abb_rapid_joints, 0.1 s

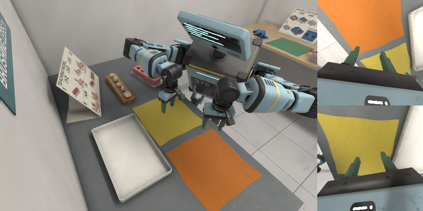R joints 144 33 -96 111 108 -89 -3, 455 -119 139, 1 0 -100, 98 -18 1, 60. L joints 148 30 -96 97 -67 94 -89, 498 120 189, 0 0 -100, 41 -91 0, 60. Torso joints 323. Base. Camera 1019 140 751, -63 -35 -70, -52 85 4
T_ROB_R: MoveAbsJ [144.2,33.5,-96.0,110.7,108.5,-89.4,-3.4], vmax, fine, tool0;
T_ROB_R: g_MoveTo 60.2;
T_ROB_L: MoveAbsJ [147.8,29.8,-95.6,97.0,-67.3,94.2,-88.6], vmax, fine, tool0;
T_ROB_L: g_MoveTo 60.4;
Set_torso [323.2];
Set_base [0.0,0.0,0.0];

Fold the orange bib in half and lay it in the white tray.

T_ROB_R: MoveAbsJ [143.3,25.6,-96.2,105.4,108.3,-88.0,2.9], vmax, fine, tool0;
T_ROB_L: MoveAbsJ [146.7,34.4,-98.4,95.4,-69.9,93.5,-86.3], vmax, fine, tool0;
Set_base [-0.1,-0.1,0.0];
